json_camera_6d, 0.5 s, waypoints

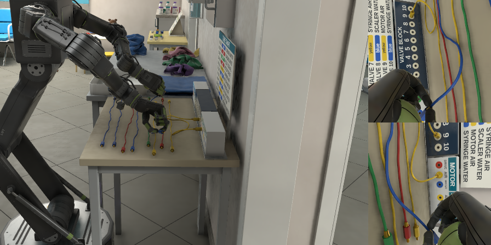R -86 38 1475, 32 90 -30, 89 -17 43, 0, tips 17 36 107, 19 54 108, 7 44 68, -10 42 60, -21 40 54. L -111 -125 1904, 44 52 73, -72 -28 63, 0, tips 17 -36 106, 19 -54 108, 7 -44 67, -10 -42 60, -21 -40 54. Base. Camera 597, 3 -94 -34
{"right": {"position": [-0.086, 0.038, 1.475], "rotation": [-0.333, 0.405, 0.851, 0.887, -0.171, 0.428], "gripper": 0.000, "thumb": [0.017, 0.036, 0.107], "index": [0.019, 0.054, 0.108], "middle": [0.007, 0.044, 0.068], "ring": [-0.010, 0.042, 0.060], "little": [-0.021, 0.040, 0.054]}, "left": {"position": [-0.111, -0.125, 1.904], "rotation": [-0.535, 0.806, -0.254, -0.721, -0.279, 0.634], "gripper": 0.000, "thumb": [0.017, -0.036, 0.106], "index": [0.019, -0.054, 0.108], "middle": [0.007, -0.044, 0.067], "ring": [-0.010, -0.042, 0.060], "little": [-0.021, -0.040, 0.054]}, "base": [0.000, 0.000, 0.000]}

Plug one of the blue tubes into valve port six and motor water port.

{"right": {"position": [-0.063, 0.018, 1.486], "rotation": [-0.548, 0.415, 0.726, 0.660, -0.318, 0.681], "gripper": 0.000, "thumb": [0.018, 0.040, 0.105], "index": [0.019, 0.050, 0.106], "middle": [0.007, 0.044, 0.067], "ring": [-0.010, 0.041, 0.060], "little": [-0.021, 0.041, 0.054]}, "left": {"position": [-0.085, -0.120, 1.853], "rotation": [-0.707, 0.704, -0.065, -0.417, -0.341, 0.842], "gripper": 0.000, "thumb": [0.018, -0.040, 0.104], "index": [0.020, -0.051, 0.106], "middle": [0.007, -0.044, 0.065], "ring": [-0.010, -0.042, 0.057], "little": [-0.021, -0.041, 0.053]}, "base": [0.000, 0.000, 0.000]}
